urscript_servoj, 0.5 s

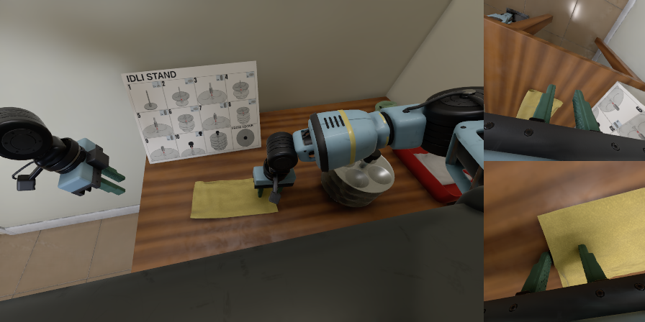R joints 101 37 -111 110 74 -66 83, 414 -154 13, 0 4 -100, 10 99 4, 45. L joints 128 57 -122 114 100 -57 -30, 450 247 144, 5 -25 -97, 99 16 1, 29. Torso joints 459. Base. Camera 153 -14 566, 58 -12 -80, -20 -98 0
servoj([1.7704, 0.6444, -1.9392, 1.9135, 1.2942, -1.1524, 1.4475]) # right
rq_move(152) # right
servoj([2.2411, 0.9866, -2.1356, 1.9840, 1.7478, -1.0028, -0.5254]) # left
rq_move(188) # left
set_torso([0.459])
set_base([0.000, 0.000, 0.0000])

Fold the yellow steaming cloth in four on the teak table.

servoj([1.7614, 0.6375, -1.9344, 1.9058, 1.2936, -1.1406, 1.4483]) # right
rq_move(201) # right
servoj([2.2427, 0.9872, -2.1346, 1.9838, 1.7489, -1.0041, -0.5263]) # left
set_base([0.000, 0.000, 0.0001])
